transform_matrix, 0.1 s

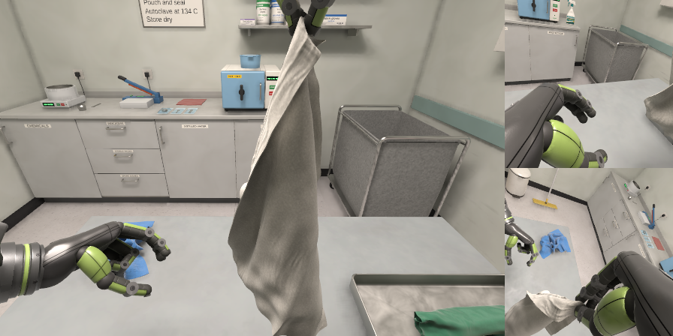R 382 -42 1383, 2 -2 -100, 63 78 0, 0, tips 17 32 123, 23 46 124, 5 42 123, -10 43 56, -22 42 51. L 371 156 1052, 0 -77 -64, -99 10 -11, 45, tips 15 -17 124, 24 -77 125, 7 -77 125, -10 -40 66, -22 -40 60. Base. Head 0 28. Camera 112 2 1368, 88 0 -47, 0 -100 0
right matrix: -0.779 0.626 0.023 0.382 0.626 0.780 -0.020 -0.042 -0.031 -0.001 -1.000 1.383; gripper: 0.000; thumb: 0.017 0.032 0.123; index: 0.023 0.046 0.124; middle: 0.005 0.042 0.123; ring: -0.010 0.043 0.056; little: -0.022 0.042 0.051
left matrix: -0.143 -0.990 -0.005 0.371 -0.635 0.095 -0.766 0.156 0.759 -0.107 -0.642 1.052; gripper: 0.045; thumb: 0.015 -0.017 0.124; index: 0.024 -0.077 0.125; middle: 0.007 -0.077 0.125; ring: -0.010 -0.040 0.066; little: -0.022 -0.040 0.060
base: 0.000 0.000 0.000
head: 0.000 0.490

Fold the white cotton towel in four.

right matrix: -0.845 0.534 0.020 0.383 0.534 0.845 -0.010 -0.043 -0.022 0.003 -1.000 1.383; thumb: 0.018 0.057 0.113; index: 0.019 0.034 0.119; middle: 0.004 0.034 0.118; little: -0.021 0.041 0.051
left matrix: -0.143 -0.990 -0.005 0.371 -0.635 0.096 -0.767 0.156 0.759 -0.106 -0.642 1.052
